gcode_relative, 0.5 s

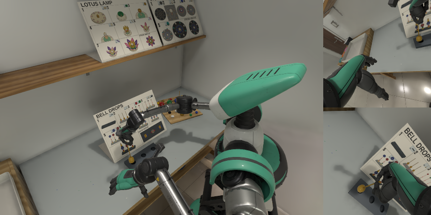R 583 15 143, -14 3 -99, 94 -31 -14, 0, tips 18 37 106, 19 52 108, 7 44 68, -10 41 60, -21 40 54. L 415 299 231, -1 0 -100, -100 0 1, 96, tips 15 12 123, 21 -106 124, 4 -106 125, -13 -107 122, -28 -104 102. Base. Camera 180 654 883, 26 -78 -56, -95 -31 0

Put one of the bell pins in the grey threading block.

T1 G91 G1 X-4.2 Y-0.6 Z-8.2 A-3.4 B-0.1 C0.4 S0.4
